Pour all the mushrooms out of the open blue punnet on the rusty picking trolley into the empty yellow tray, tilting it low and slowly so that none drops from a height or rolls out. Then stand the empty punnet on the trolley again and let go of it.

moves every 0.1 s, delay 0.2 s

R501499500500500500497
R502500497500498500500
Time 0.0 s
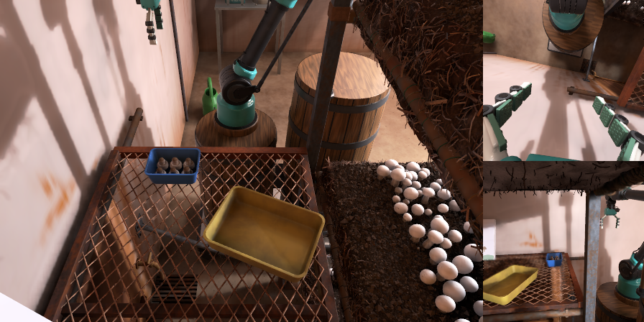C544 R419638553500600500499500400116

R503501492500494500487
R507502484500488500500
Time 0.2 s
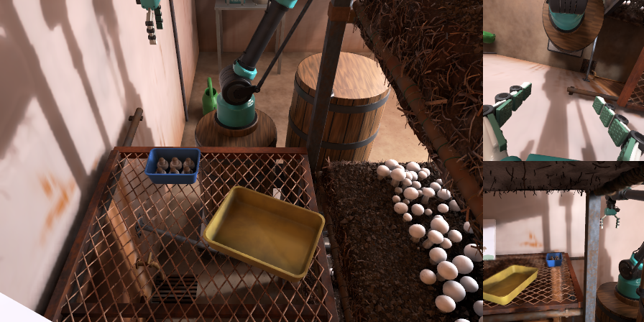C544 R419638552500600500500500400116

R511504475500481499480
R516506465500473499500
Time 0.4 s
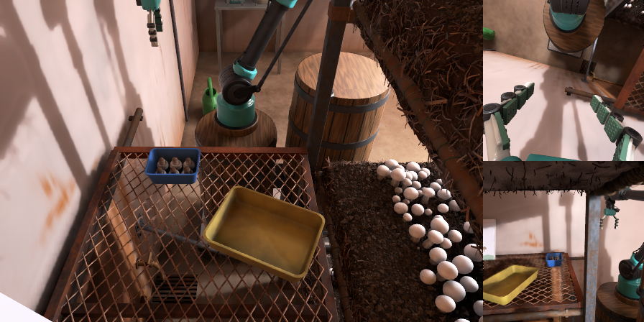C544 R420639549500600500509500400103

R519507457501467498476
R521508454501465497500
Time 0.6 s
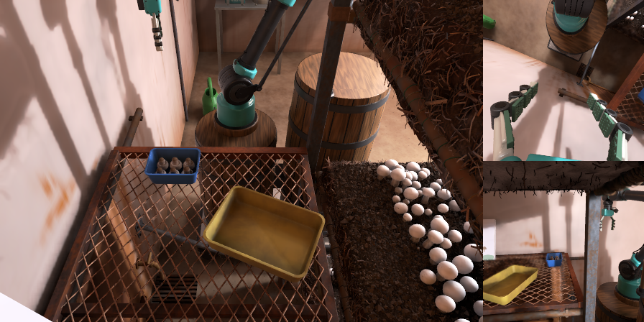C544 R424640542501600501529501404089

R522509452502464496476
R523510452503463496500
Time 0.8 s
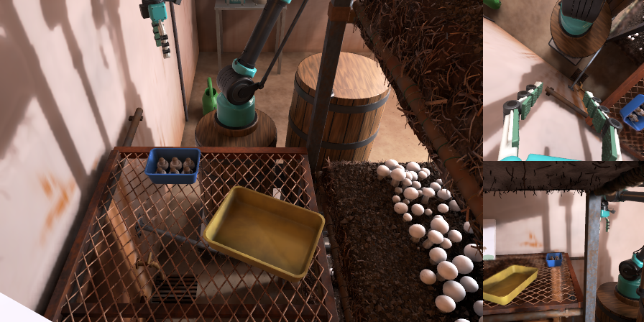C544 R428642532502600503553502415074

R523510452504463496476
R522510453506464496500
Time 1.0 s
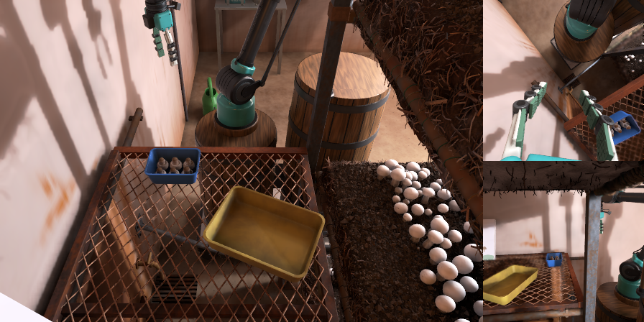C544 R433645521503600507575503434059

R521510455507464496477
R521511456508464497500
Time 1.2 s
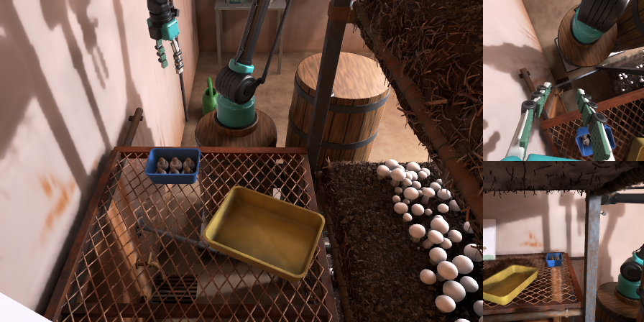C544 R438647511503599514590504457045

R520511457510465499481
R518511458511465501500
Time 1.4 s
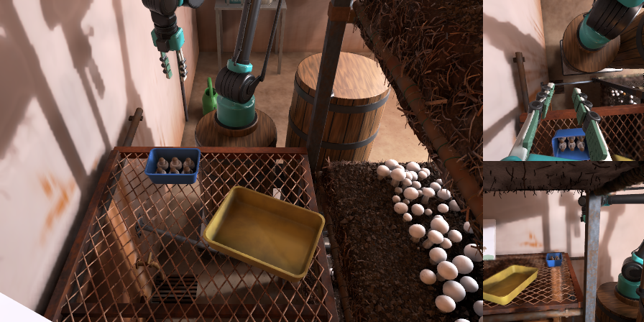C544 R444650499498597523599504490028

R517511460511465502500
R515512463511466504500
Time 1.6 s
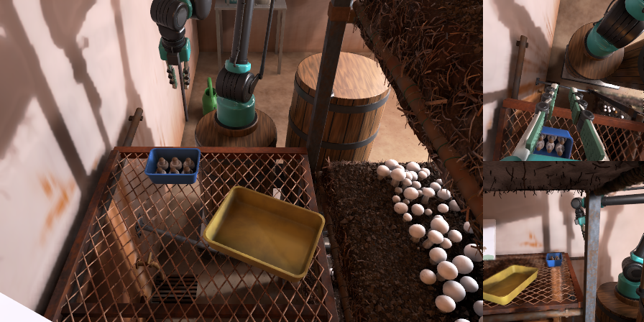C544 R447652492492595529599505511020

R513512465511466506500
R512511467511466509500
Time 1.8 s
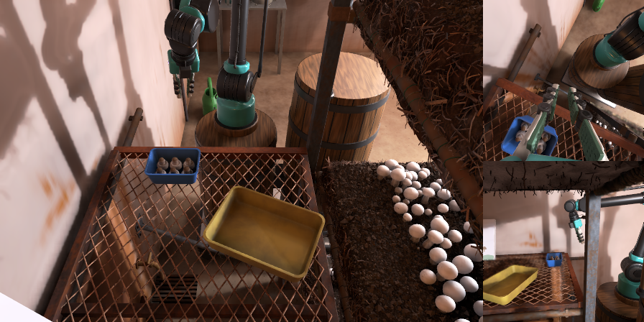C544 R450655484480592534593506537020

R511511469510467511500
R509512472509468512500
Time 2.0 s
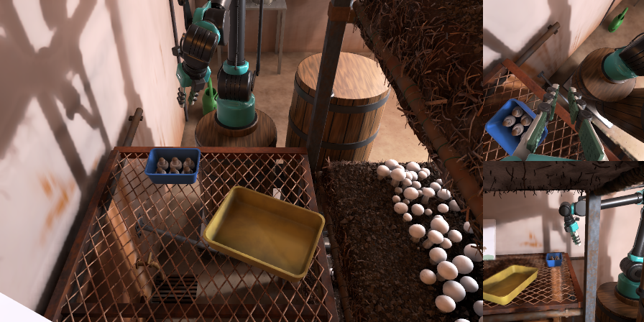C544 R453658476465587534579508561020

R506512475507468514500
R504511478505469515500
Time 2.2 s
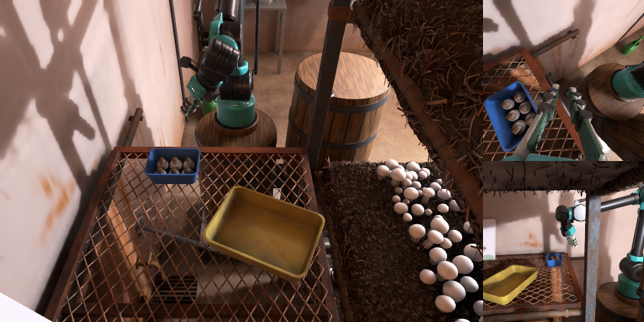C544 R455661469448580530560509579020

R503510482503472515500
R501509486501476514500
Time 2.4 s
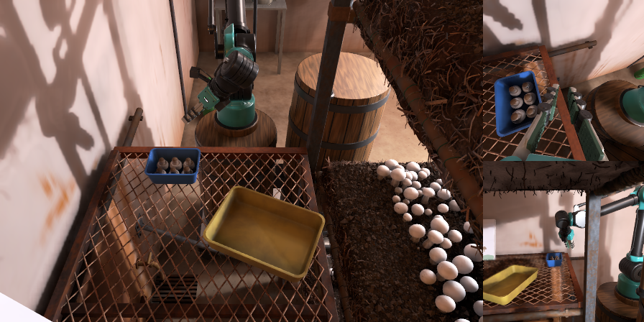C544 R456664464433572519538511592020

R500507490500481511500
R500505494500487508500
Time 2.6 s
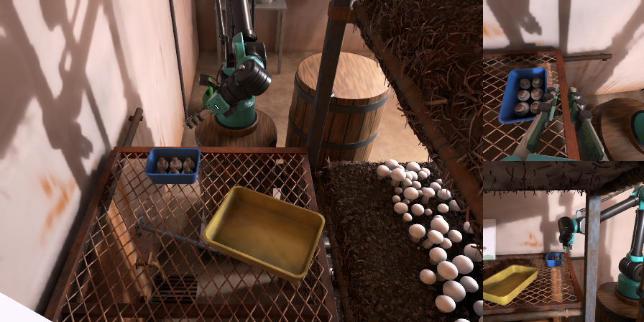C544 R456666461423564506519513597020

R500502496500492505500
R500500498499495502500
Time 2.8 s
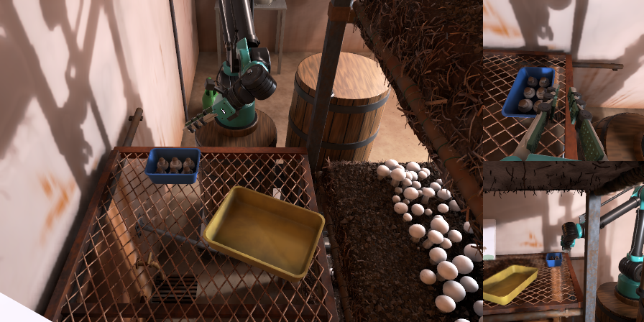C544 R456667459419558498507514599020

R500500500
R500500501500500500500
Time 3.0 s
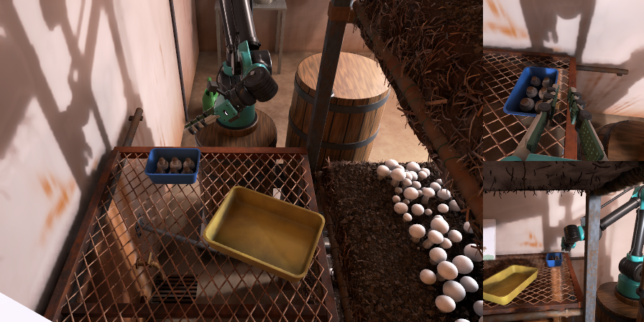C544 R456667458418557494503514599020

hold
hold
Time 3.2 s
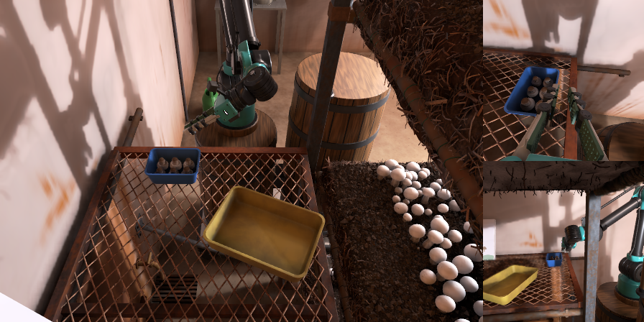C544 R456668459418557494503514599020

hold
hold
R501498501
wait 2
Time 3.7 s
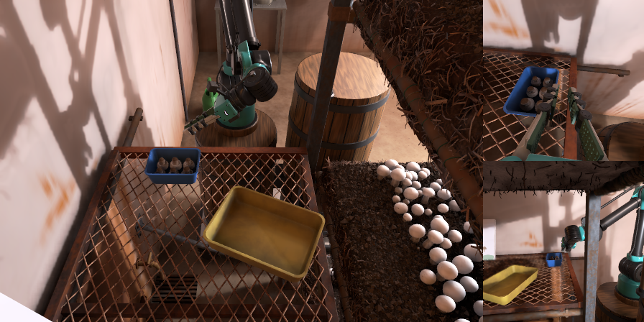C544 R456668459418557494503514599020

R500499500
R498502496
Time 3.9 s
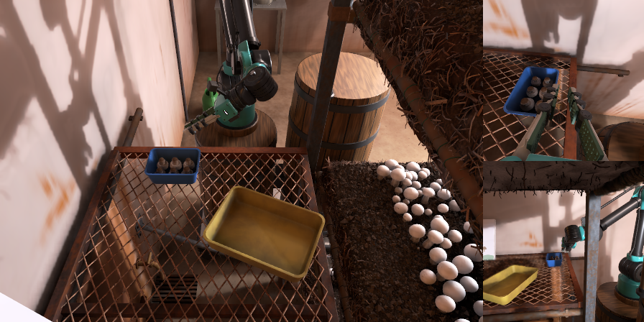C544 R456667459418557494503514599020

R496507491500499500500
R492515488500497500500
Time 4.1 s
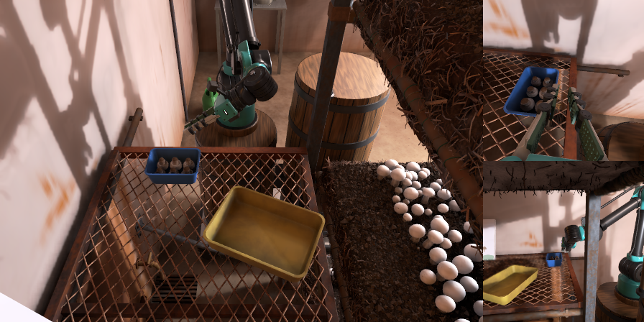C544 R455668458418557494503514599020

R489522488500497500500
R488524491500498500500
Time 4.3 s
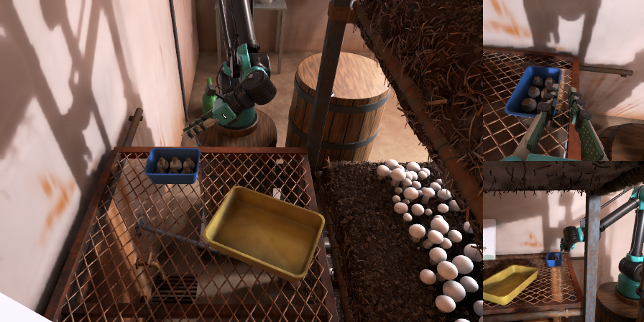C544 R453673454418557492500514599020

R490522494
R493518497
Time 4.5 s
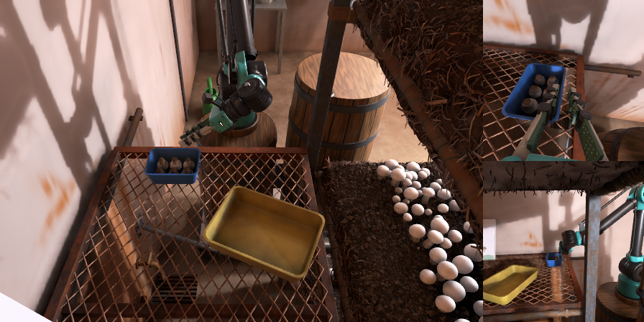C544 R451677453418556492500514599020

R494515498499500500480
R496511499
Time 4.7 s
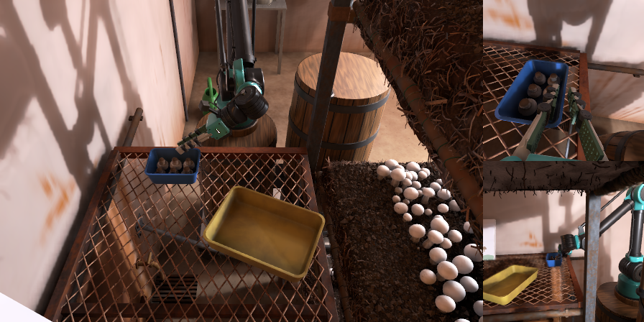C544 R449682452418556492499514599020

R498506500
R499502500
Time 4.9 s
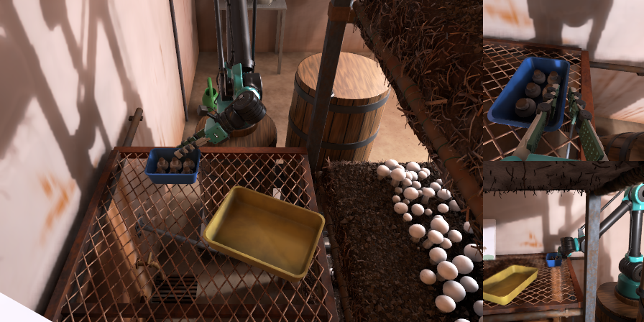C544 R448685451418556491499515599020

hold
hold
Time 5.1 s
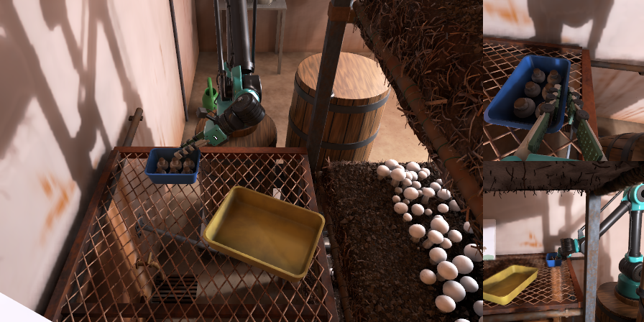C544 R447685451418556491499515599003

hold
hold
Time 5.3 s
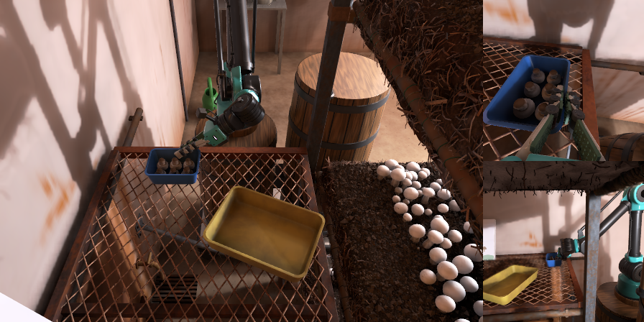C544 R447685451418556491499515599002

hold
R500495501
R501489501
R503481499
